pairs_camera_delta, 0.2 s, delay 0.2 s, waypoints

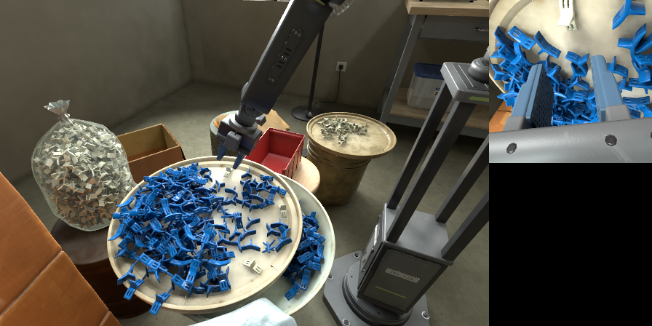R -39 -13 674, -32 74 59, 87 48 -12, 38. Camera 1086, -2 -79 -61

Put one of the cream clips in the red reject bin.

position x=+0 y=+4 z=+28 rotation rx=-0.2 ry=+0.1 rz=+0.1 grip=-8
